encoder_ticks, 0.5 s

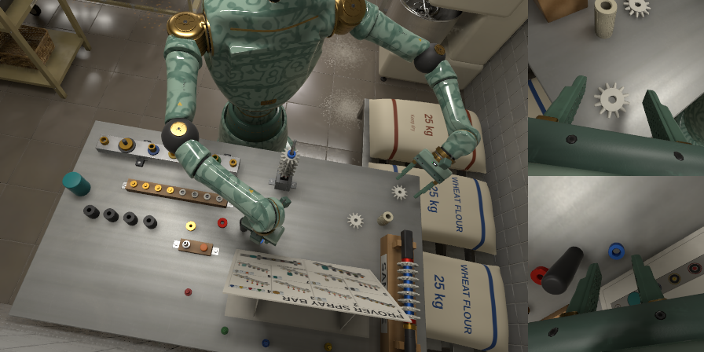R joints 96 20 -94 59 -123 100 -125, 632 -160 61, 0 -1 -100, 72 69 -1, 38. L joints 72 60 -67 69 -80 76 -97, 594 357 61, 26 -65 -71, -93 -36 -1, 69. Torso joints 256. Base. Camera 850 -275 1029, -38 17 -91, 27 96 6
3143,2270,983,2718,652,3190,623,38,2867,2728,1282,2828,1137,2910,946,69,256,0,0,2048

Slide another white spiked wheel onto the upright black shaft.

3143,2270,983,2718,652,3190,623,38,2820,2699,1285,2792,1154,2873,913,69,255,0,0,2048
